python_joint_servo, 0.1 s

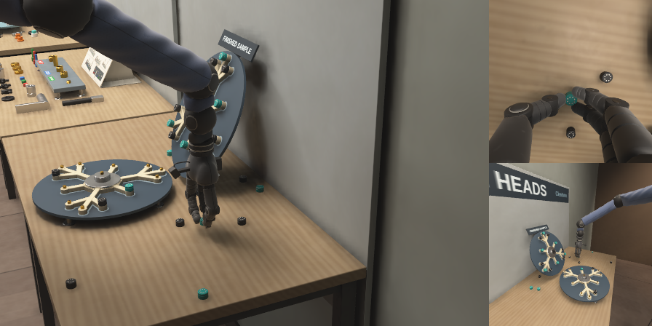R joints 68 84 -99 88 -57 -1 32, 535 -791 50, 2 2 -100, 46 89 3, 8, tips 0 -19 175, 15 11 177, -15 13 177. Torso joints 896. Base. Camera -595 -1781 822, 73 56 -39, 60 -80 -2
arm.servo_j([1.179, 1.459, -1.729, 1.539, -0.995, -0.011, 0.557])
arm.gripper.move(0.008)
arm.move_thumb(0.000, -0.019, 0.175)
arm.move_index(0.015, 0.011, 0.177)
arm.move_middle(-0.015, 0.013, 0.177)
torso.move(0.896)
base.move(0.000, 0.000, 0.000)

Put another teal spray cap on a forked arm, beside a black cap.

arm.servo_j([1.193, 1.507, -1.705, 1.677, -1.044, -0.048, 0.481])
arm.gripper.move(0.000)
arm.move_thumb(0.000, 0.008, 0.162)
arm.move_index(0.015, -0.009, 0.167)
arm.move_middle(-0.015, -0.009, 0.167)
